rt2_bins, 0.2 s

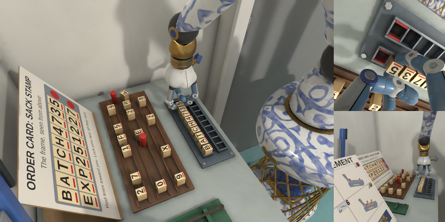R 364 -233 41, -1 -1 -100, 4 100 -1, 29, tips 0 29 102, 17 9 147, -17 9 146. Base. Camera 627 233 568, -29 -62 -73, -91 42 1

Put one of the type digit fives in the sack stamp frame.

0 128 128 128 128 128 128 191 128 128 128 138 132 129 118 131 130 128 128 128
